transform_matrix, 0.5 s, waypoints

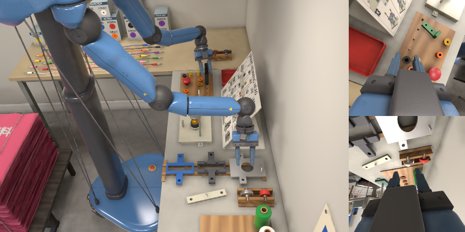R 592 -300 147, 0 -47 -88, 100 1 0, 44. L 451 374 89, 15 -56 -82, -97 -26 0, 36. Base. Camera 453 -1087 1175, -10 71 -69, 99 6 -9
right matrix: -0.005 1.000 0.003 0.592 0.883 0.006 -0.469 -0.300 -0.469 0.000 -0.883 0.147; gripper: 0.044
left matrix: 0.214 -0.966 0.146 0.451 -0.789 -0.259 -0.558 0.374 0.576 0.004 -0.817 0.089; gripper: 0.036
base: 0.000 0.000 0.000

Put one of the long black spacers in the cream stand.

left matrix: 0.216 -0.965 0.148 0.450 -0.792 -0.262 -0.552 0.374 0.571 0.002 -0.821 0.074
